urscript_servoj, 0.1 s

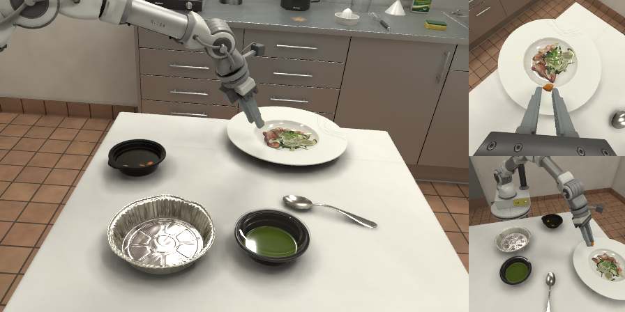R joints -34 52 -11 58 20 41 160, 674 377 89, 39 31 -87, 61 -79 0, 21. Torso joints 275. Camera 622 -560 555, 1 85 -52, 100 3 7
servoj([-0.5884, 0.9123, -0.1923, 1.0199, 0.3465, 0.7221, 2.7876])
rq_move(188)
set_torso([0.275])

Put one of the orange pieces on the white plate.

servoj([-0.5454, 0.9430, -0.1509, 0.9736, 0.3546, 0.7444, 2.7053])
rq_move(193)
